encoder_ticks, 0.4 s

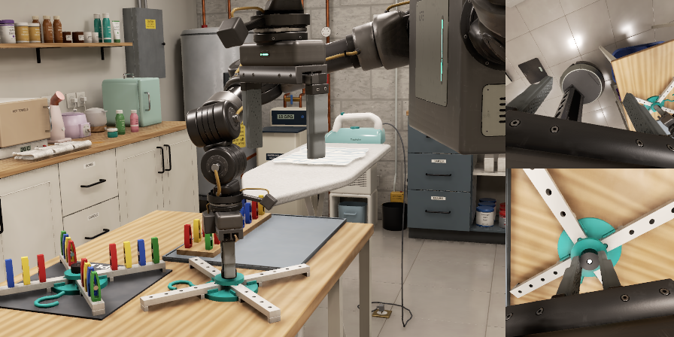R joints 77 19 -103 93 -74 -13 151, 486 -142 47, 0 0 -100, -20 98 0, 27. L joints 137 48 -120 136 -73 25 -150, 382 312 355, 0 0 -100, 60 -80 0, 110. Torso joints 838. Base. Camera 400 1124 469, 2 -98 -17, -100 -2 -3
2919,2267,880,3106,1211,1895,3771,27,3603,2592,680,3594,1220,2336,347,110,838,0,0,2048

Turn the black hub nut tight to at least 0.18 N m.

2916,2269,880,3108,1212,1890,3778,38,3604,2593,681,3595,1220,2337,347,110,838,0,0,2048
